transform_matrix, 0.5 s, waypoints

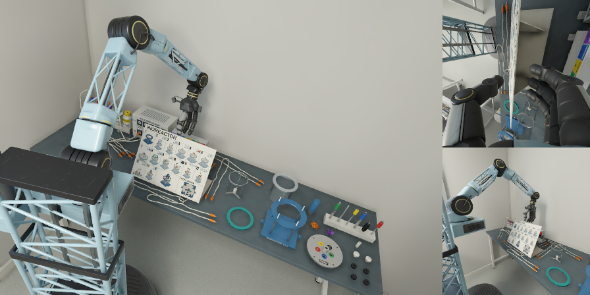R 634 -201 1100, -40 9 -91, 89 -19 -41, 49, tips 0 -38 176, 30 34 178, 0 34 178, -30 34 178. Base. Camera -588 -432 2015, 78 1 -62, 15 -97 17
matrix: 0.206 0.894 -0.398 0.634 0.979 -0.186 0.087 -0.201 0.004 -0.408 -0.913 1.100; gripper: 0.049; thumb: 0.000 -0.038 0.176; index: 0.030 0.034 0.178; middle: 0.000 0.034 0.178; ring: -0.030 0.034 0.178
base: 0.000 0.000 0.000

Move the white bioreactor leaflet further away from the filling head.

matrix: 0.205 0.890 -0.407 0.610 0.979 -0.186 0.087 -0.196 0.002 -0.416 -0.909 1.054; gripper: 0.026; thumb: 0.000 -0.025 0.175; index: 0.030 0.023 0.178; middle: 0.000 0.024 0.178; ring: -0.030 0.023 0.178
